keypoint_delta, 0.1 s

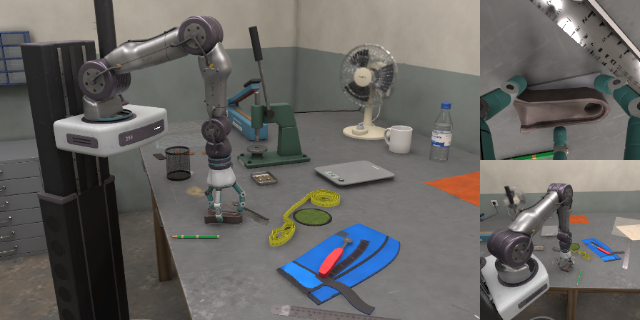R -49 503 1058, 6 100 -2, 74 -5 -67, 73, tips 0 -43 123, 38 22 124, -37 22 123. Camera 1386, 0 32 95, 100 1 0

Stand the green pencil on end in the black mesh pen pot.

R500480500504499498497499504t500501500i500500500m500500500
